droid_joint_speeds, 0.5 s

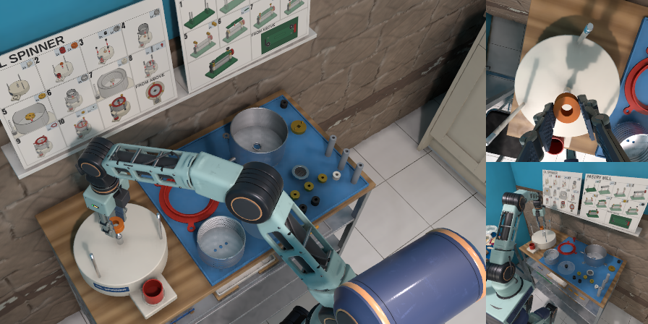R joints -8 40 11 68 -8 72 5, 610 149 194, 0 0 -100, 25 -97 0, 38. Torso joints 302. Base. Camera -3 526 1445, 32 -48 -82, -78 -62 6

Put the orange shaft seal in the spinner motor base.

[0.00, 0.05, -0.01, 0.08, -0.01, -0.13, 0.01, 0.75, 0.000, 0.000, 0.000, 0.000]
